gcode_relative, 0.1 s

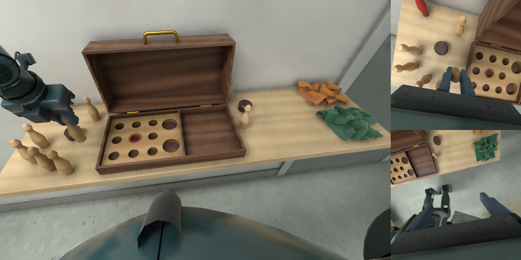R 331 -348 1331, 0 0 -100, 0 -100 0, 110. L 487 274 980, 34 -1 -94, -1 -100 0, 20. Base. Head -8 48. Camera 107 -11 1314, 66 -9 -74, -14 -99 0

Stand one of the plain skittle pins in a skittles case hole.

T2 G91 G1 X5.6 Y-10.7 Z5.8 A0.0 B0.0 C0.0 S0.0
